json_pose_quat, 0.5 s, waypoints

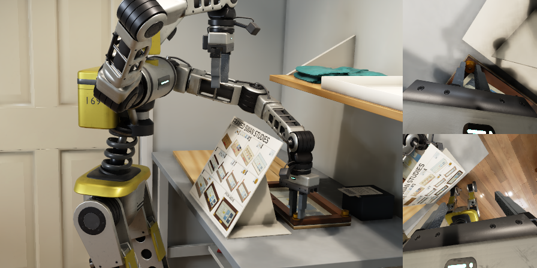R 303 -157 435, 0 0 -100, 0 -100 0, 110. L 508 16 46, 0 0 -100, -77 63 0, 21. Base. Camera 577 -1622 600, -21 96 -20, 98 22 3
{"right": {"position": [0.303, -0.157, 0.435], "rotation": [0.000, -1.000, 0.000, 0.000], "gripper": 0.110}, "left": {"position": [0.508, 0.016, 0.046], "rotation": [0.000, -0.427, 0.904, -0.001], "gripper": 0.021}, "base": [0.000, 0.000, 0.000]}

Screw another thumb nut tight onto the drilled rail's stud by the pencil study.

{"left": {"position": [0.509, 0.017, 0.058], "rotation": [-0.002, -0.439, 0.899, -0.006], "gripper": 0.032}}
